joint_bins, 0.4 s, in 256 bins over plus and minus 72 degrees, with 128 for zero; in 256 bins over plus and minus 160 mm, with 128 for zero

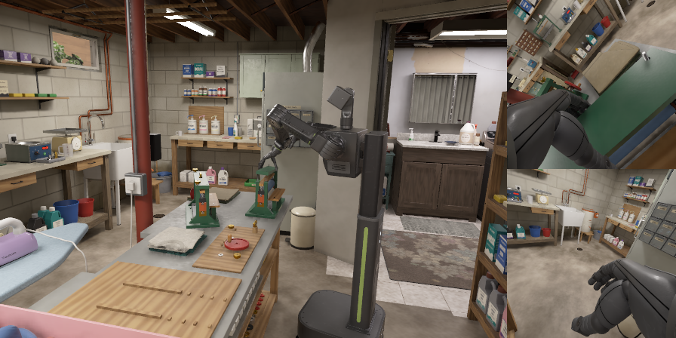R joints 88 82 -82 92 70 -51 65, 575 -492 314, 34 30 -89, 76 -64 7, 53, tips 13 7 105, 18 72 106, 4 72 106, -11 73 102, -23 75 92. L joints 120 5 -124 103 81 -68 108, 500 -8 238, -8 8 -99, -97 -22 6, 81, tips 12 9 103, 18 -88 105, 3 -89 105, -11 -90 102, -23 -87 86. Torso joints 769. Base. Camera -395 1860 667, 46 -86 -20, -88 -47 2

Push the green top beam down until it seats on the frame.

131 124 132 150 124 117 128 255 128 119 127 128 137 127 128 137 128 128 137 128 128 134 125 141 144 123 151 122 126 134 255 128 128 128 128 128 128 128 128 128 128 128 128 128 128 128 128 128 128 128
